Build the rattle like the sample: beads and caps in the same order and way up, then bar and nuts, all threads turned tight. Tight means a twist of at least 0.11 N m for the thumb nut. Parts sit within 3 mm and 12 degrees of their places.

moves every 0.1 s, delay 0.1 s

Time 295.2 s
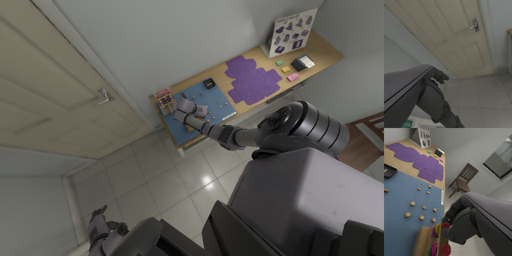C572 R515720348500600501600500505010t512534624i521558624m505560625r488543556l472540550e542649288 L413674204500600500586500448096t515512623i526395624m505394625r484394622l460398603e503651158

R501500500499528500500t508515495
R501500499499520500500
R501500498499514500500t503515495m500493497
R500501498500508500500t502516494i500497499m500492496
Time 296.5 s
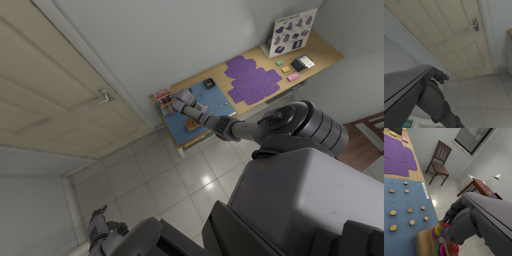C572 R515720348500600500595499468012t518532624i521558624m505561625r488543556l472540550e538646296 L413674204500600500586500448096t515512623i526395624m505394625r484394622l460398603e503651158

R499496499500457501500t499496500i501506500m500505500
R499492499500446500500t498493500i501508500m500505500r500498504l500499504
R500490499501441500500t498494501i501507501r500499505
R499489500501441501500m500503500r500499505l500499504
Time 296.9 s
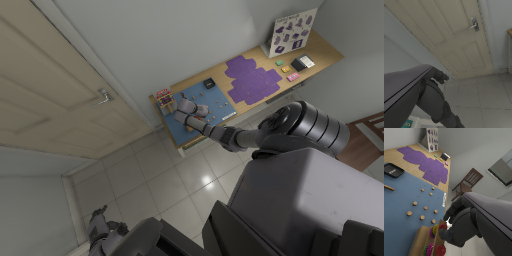C572 R515717347500600499591500542025t516526624i522566624m505567625r488542559l472539553e549651281 L413674204500600500586500448096t515512623i526395624m505394625r484394622l460398603e503651158

R498490499501441501500i500502501r500499505l500499504
R497493498501440501500t499500500r500499504l500499504
R495496497501440501500i500501500m500500501r500498504l500499504
R493497497501441501500
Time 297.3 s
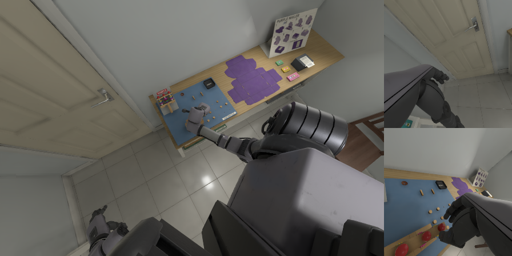C572 R514715346500600498528501596028t515526624i522568625m505568625r489541565l473538558e568651270 L413674204500600500586500448096t515512623i526395624m505394625r484394622l460398603e503651158

R491497496501439501500
R491497495501439501500
R490497495501442501500
R490497495501443502500
